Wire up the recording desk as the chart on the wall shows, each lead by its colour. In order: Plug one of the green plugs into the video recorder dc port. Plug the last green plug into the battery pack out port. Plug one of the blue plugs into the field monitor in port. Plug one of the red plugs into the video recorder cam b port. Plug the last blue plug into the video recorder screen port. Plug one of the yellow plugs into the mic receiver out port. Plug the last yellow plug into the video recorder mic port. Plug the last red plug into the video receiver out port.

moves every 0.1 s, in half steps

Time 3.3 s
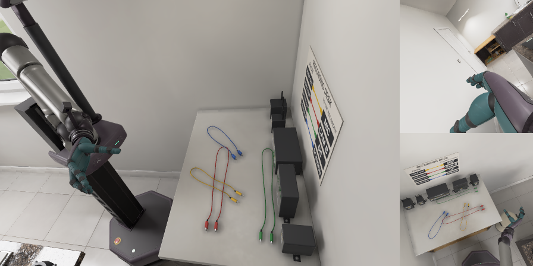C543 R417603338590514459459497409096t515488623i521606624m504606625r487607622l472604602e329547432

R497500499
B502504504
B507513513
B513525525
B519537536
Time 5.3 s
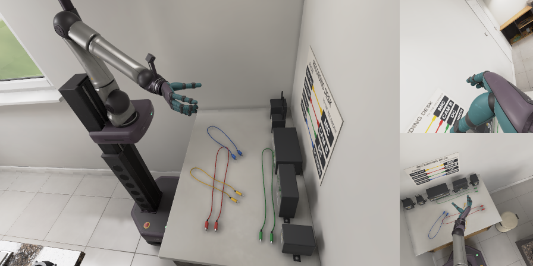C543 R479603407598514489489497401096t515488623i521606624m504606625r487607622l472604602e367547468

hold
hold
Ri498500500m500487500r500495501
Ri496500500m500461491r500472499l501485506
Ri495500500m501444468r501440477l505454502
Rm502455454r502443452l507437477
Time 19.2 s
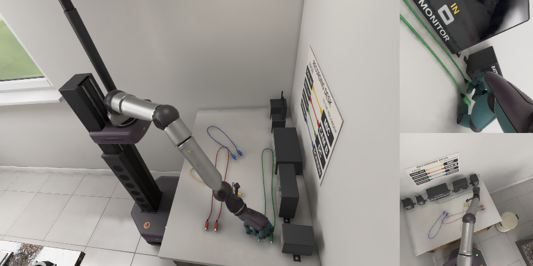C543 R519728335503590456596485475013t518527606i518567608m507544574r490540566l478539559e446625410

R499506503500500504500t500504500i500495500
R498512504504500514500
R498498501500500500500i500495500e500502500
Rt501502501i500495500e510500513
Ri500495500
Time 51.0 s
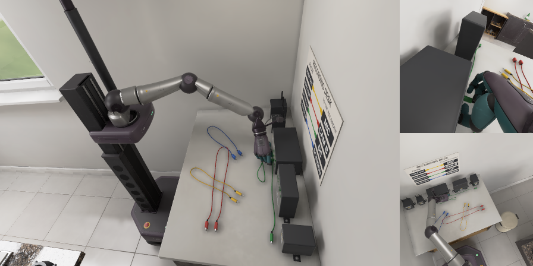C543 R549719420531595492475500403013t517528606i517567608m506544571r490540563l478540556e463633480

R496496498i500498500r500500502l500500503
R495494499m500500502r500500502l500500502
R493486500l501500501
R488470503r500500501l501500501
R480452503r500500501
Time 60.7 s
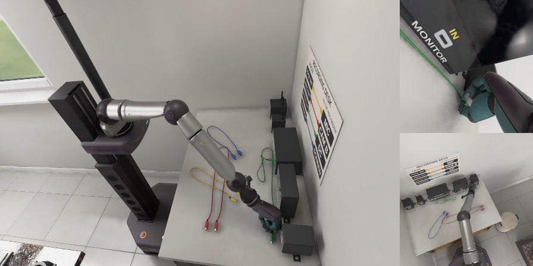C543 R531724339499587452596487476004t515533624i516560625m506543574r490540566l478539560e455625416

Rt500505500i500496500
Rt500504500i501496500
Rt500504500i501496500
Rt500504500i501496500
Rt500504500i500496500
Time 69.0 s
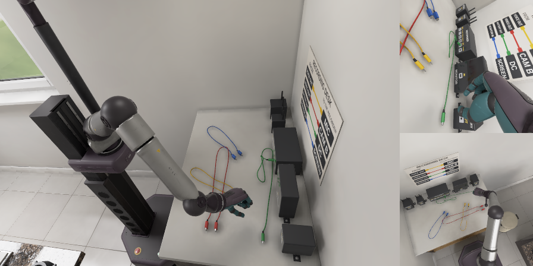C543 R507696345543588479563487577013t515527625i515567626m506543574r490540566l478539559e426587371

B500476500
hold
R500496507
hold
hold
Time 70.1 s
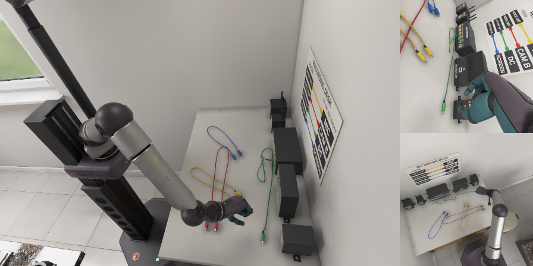C543 R506696340543588479563487577014t515527625i515569626m506543574r490540566l478539559e425586365

Rt500481502i499521502
Rt500469500i500531498
Rt501468497i501529495
hold
hold
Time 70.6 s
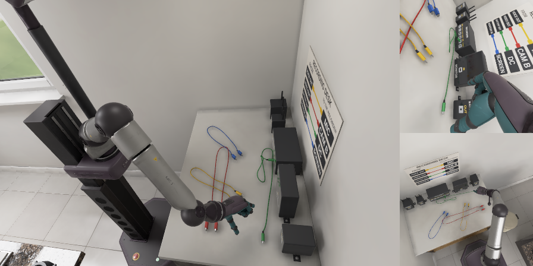C543 R506696340543588479563487577068t515490624i515603624m506543574r490540566l478539559e425586365

Rt500496499
hold
Ri500502499
R498498501500502500500t500512501i500494501
R502494499501508502500i500488501
R506492499502514503500t500513500i500489500
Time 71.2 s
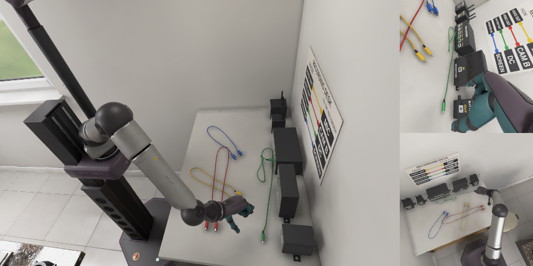C543 R506696340542588479564487575055t515499624i515593627m506543574r490540566l478539559e425586365

R511494498501522506500t500509496
R515498498501530506500t500511490i500491488
R518504498501534506500t501512484i501488482
R518508496502536508500t501510486i501490484
R518510496502536508500t501512492i501491493
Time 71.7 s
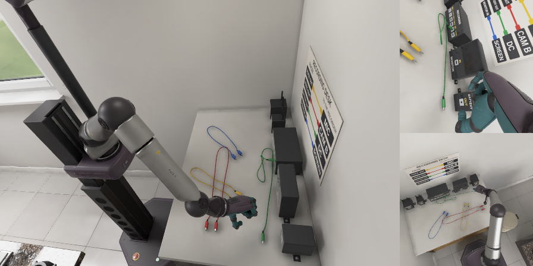C543 R510696339533590472579490560029t517516608i516577608m506543574r490540566l478539559e426585369

R518512496502536508500t501510497i501490499
R518514496504536507500t501510499i501495500
R518514496504536507500i501495500
R518516496504536507500t499496500i500498499l501500500
R518516496504536507500t499496499i500496498m500500498r500500498l501500499
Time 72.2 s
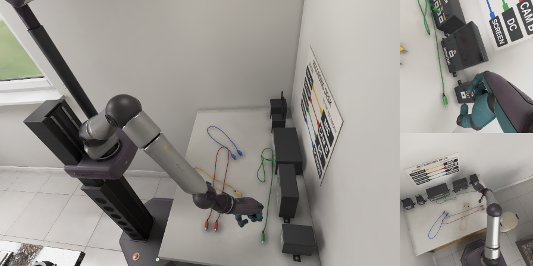C543 R513700337520593468592493539016t517524606i517568607m506543574r490540566l479539559e430586373

R518518496504536507500t500500501i500498500m500500501r499500500l501500500
R520518495506536506500t501503500m500500501r500500501l500500501
R519520493506536506500t501504500r500500501
R519522493506536506500t500501499i500498499
R519524493505536504500t500503499i501495498m500500497r500500498l500500498
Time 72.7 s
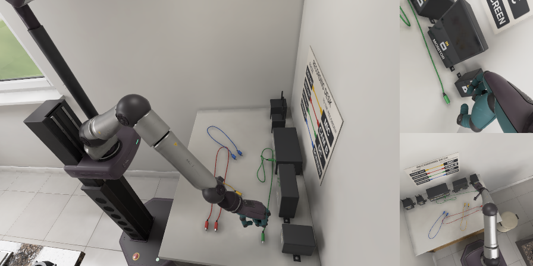C543 R517704336508595469599496514012t517527606i518565607m506543574r490540566l479539560e435590377

R519526493507536503500t499500500i500499500m500501500r500500499l501500500
R519528493507536503500t500500501i500502501m500500501r500500501
R517530494507536503500t500500501r500500501l500500501
R517532494507534503500
R516532495507530503500
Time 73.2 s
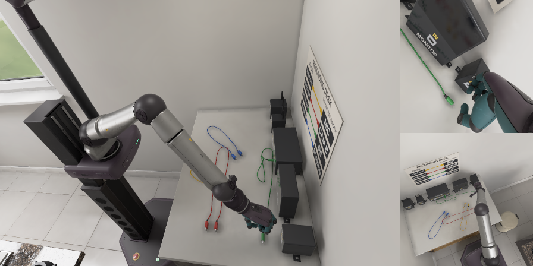C543 R520710335498596473599499490012t517528607i518566608m506543574r490540566l479539560e443597387

R512532497504524502500
R508528498503516501500
R503520501
R499510498
hold
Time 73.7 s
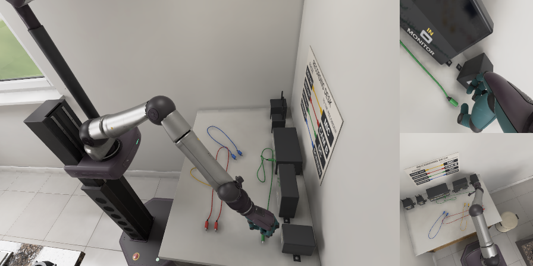C543 R522715335495597475598500481012t517528607i518566608m506543574r490540566l479539560e448605394

hold
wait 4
R495500499
hold
hold
hold
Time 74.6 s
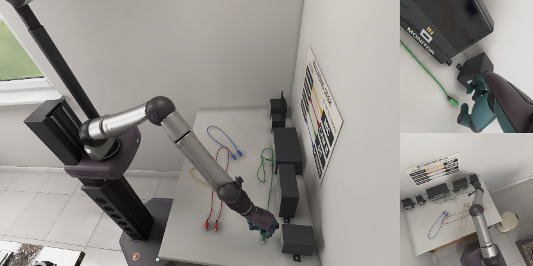C543 R522715334495597475598500481012t517528607i518566608m506543574r490540566l479539560e448605394

R497500499498500501500
R498514501489500502500
R499528503482500504500
R500540504474500507500
R500544504471500506500
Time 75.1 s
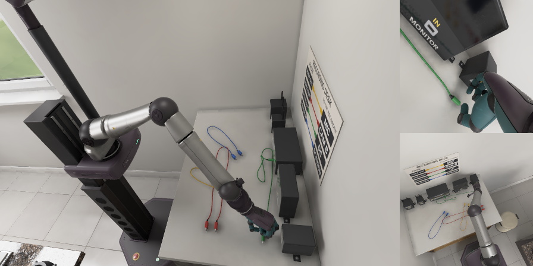C543 R522720334493594465598501481012t517528607i518566608m506543574r490540566l479539560e450608396

R497546499477500505500
R496542493
R495534491
R496526493
R496518498
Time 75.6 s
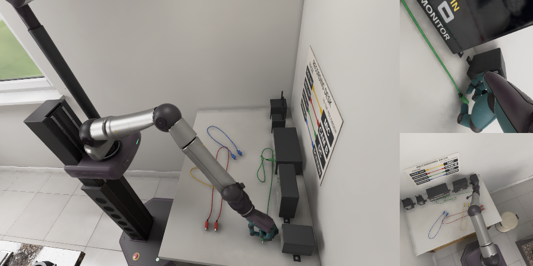C543 R522727333491590458598501481012t517528607i518566608m506543574r490540566l479539560e451614395

R497512499
hold
hold
hold
Rt500505500i500495500
hold
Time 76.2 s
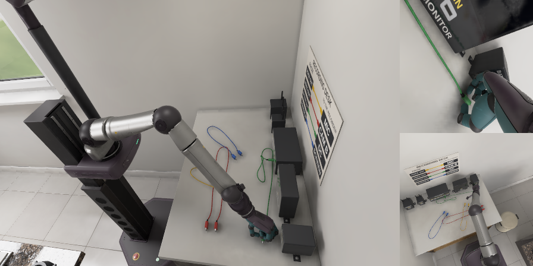C543 R522728333491590458598500481010t517529607i518565608m506543574r490540566l479539560e451615393

R496500500i500495500
Ri500495500
Rt500501500i500495500
Rt500502500i500495500
Rt501503500i501495500
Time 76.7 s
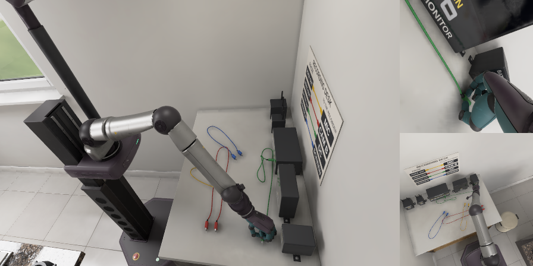C543 R522728333491590458598500481002t517534607i518558608m506543574r490540566l479539560e451615392

Rt500499499i500499499
Rt501505496i501493495m500500498r500500499l500500499
Rt502513492i503488491m500500497r500500497l501500497
Rt502518490i503484490m500500497
Rm500500497r500500497l501501497
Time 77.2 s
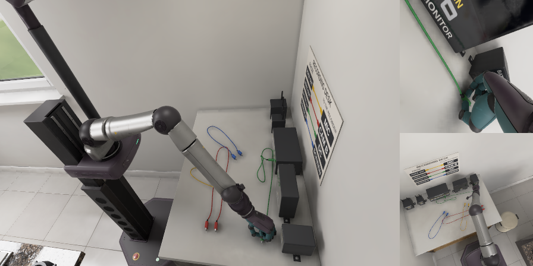C543 R522728333491590458598500481001t518534606i519556608m506543572r490540564l479539557e451615392

Rm500500497r500500497
Rt501513493i502488493m500500497r500500497l500500498
Rt501509495i501492495m500500497r500500497l500500498
Rm500500497r500500497l500500498
Rm500500497l500501498
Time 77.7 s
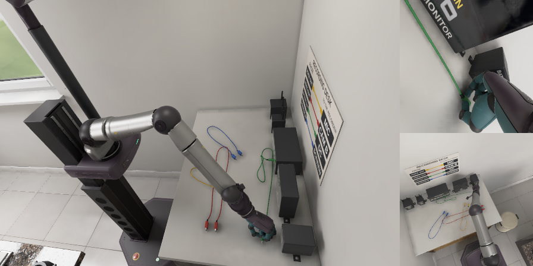C543 R522728333491590458598500481001t517534606i519556608m506543567r490540559l479540554e451614392

Rm500500497r500501498l500501498
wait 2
Rt501508496m500501499r499501499l500501499
R496494500
R494480501
R489460502500494500500m500501499r500502499
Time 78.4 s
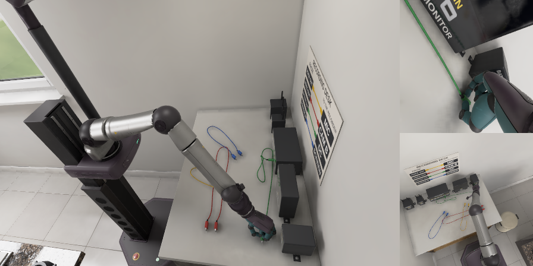C543 R521728333491590458598500481001t517534606i520556608m506544563r490541557l478542551e451614393

R482436502500486500500
R473424502502474499500
R470420504502462499500t502509495i501491494
R471426506502454499500t502511494i501489493
R471438506499450498500t502513493i502487492
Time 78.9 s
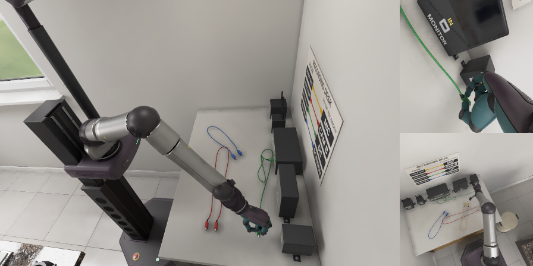C543 R517715334499591458600501498002t518534606i519556608m506545562r490543556l478542551e437598373

R471452506500448500500t502515492i502486491
R471464506502448499500t502517490i504484490
R473472505502448499500t502519488i504483488
R470482504502448499500
R470490504502446499500e440514440
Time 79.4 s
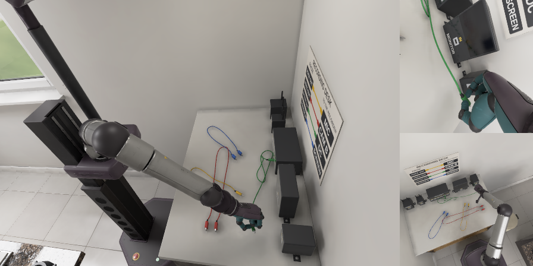C543 R513708335514591460594500533002t518534607i519556608m506545562r490543556l478542551e420595353

R472496503502446499500e458514458
R476500503502448499500e476510477
R479504504501448497500e492512486
R479512504502448499500e498518489
R479520504502448499500t501515491i503486491e507524493
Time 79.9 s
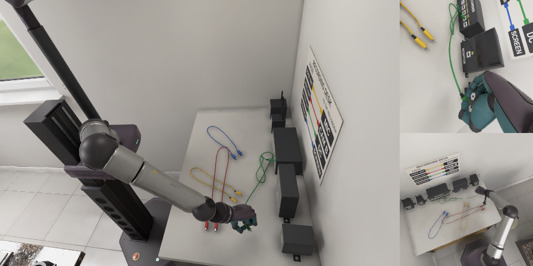C543 R509708336527591468576500565002t519534607i519556608m506545562r490543556l478542551e415597348

R482530502500448500500t500510494i502490494m500500499r500501499l500500499e517534494
R485540502500448500500t500509495i502492495e526546496
R492556502500452500500e538560500
R498572501500458500500m500500501
R504576500500468500500
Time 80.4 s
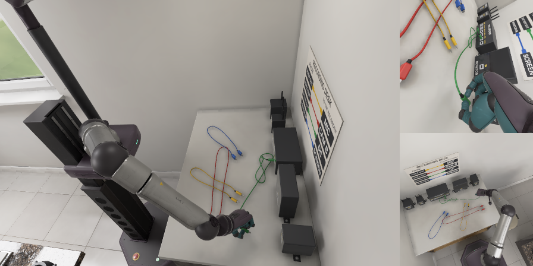C543 R507717336537591479550500586002t518534607i520556608m506545562r490544555l478542550e420607347

R509568499500478500500
R509554499e529556508
R504538500e523536511
R501522502e517522508
Re511510507
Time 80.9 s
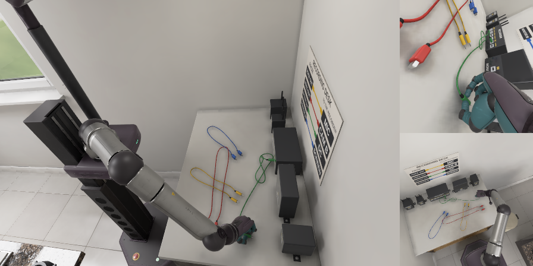C543 R509728336538591483542500591002t518534607i520556608m506545563r490544555l478542550e425617348

hold
hold
R499500503
hold
hold
hold
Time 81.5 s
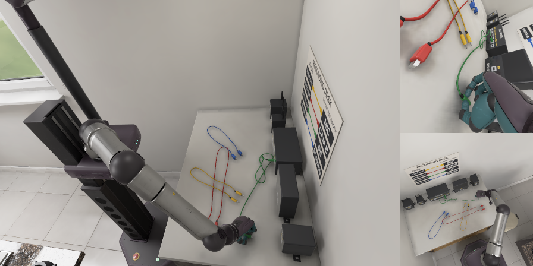C543 R509728336538591483542500591002t518534606i520556608m506545563r490544555l478542550e426618348

R498500501t500506497i500493496
Rt500502499i500498499
Rt500499500i500501500
Rt500497500i500503500
Rt500494500i500505500
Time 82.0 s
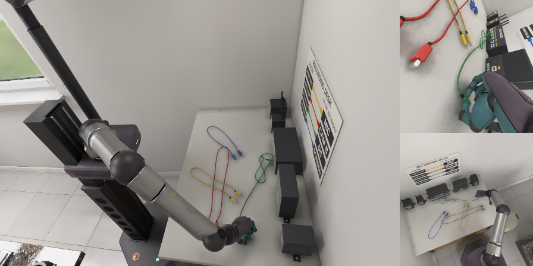C543 R509729336538591483542500591005t517532606i519558608m506545563r490544555l478542550e426618348

Rt500491500i499510500m500499505r500498504l501498502
Rt500496500i499507500m500498507r500496505l501498505
Rt500499500m500498507r500498504l501497505
Rt500502500m500500506r500499503l500499505
Ri499500500m500500504
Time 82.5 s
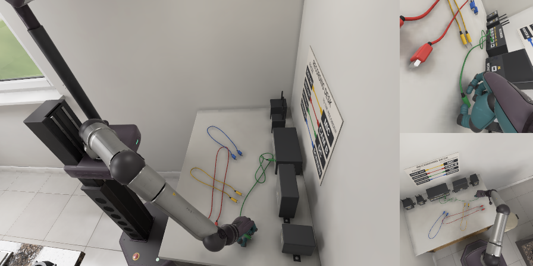C543 R509729336538591483542500591013t517527606i518566608m506543572r490541561l478539556e426618348

R498496501m500501503r500500502l500501503
Rm500500502r500500502l501500502
R498494501r500500502
Rr500500502l500500501
Rr500500502l500500501
Rr500500502
hold
